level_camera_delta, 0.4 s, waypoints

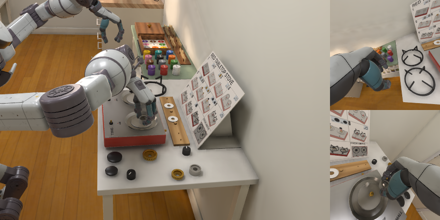R -32 725 1080, 1 100 0, 70 0 -72, 27, tips 22 34 153, 34 81 154, 8 82 154. L -229 601 1596, 0 100 1, -86 1 -50, 41, tips 21 -28 153, 34 -91 155, 9 -88 154. Base. Camera 843, 4 53 84, 100 -8 0

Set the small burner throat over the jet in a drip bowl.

R492503543500517500486t502514496i499493498m500494498 L500500499500500500485t500494500i500510500m500507500 B500500500
